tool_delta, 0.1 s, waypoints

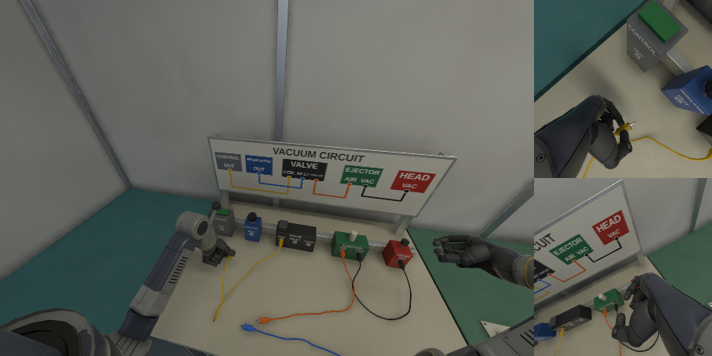R 421 408 272, -71 57 41, 64 29 71, 14, tips 17 26 106, 17 68 108, 7 44 74, -10 40 66, -21 40 59. L -129 608 371, 71 70 -6, 65 -68 -34, 1, tips 18 -34 106, 18 -57 108, 6 -45 63, -10 -42 56, -22 -42 51. Base. Camera 682, 0 57 82, 100 0 0

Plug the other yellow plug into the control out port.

R500500500500500500499t500500501i500499500r500501499l500500500 L485431440483511476499t502479486i505519487m500500500r500501501l500500500 B500500500
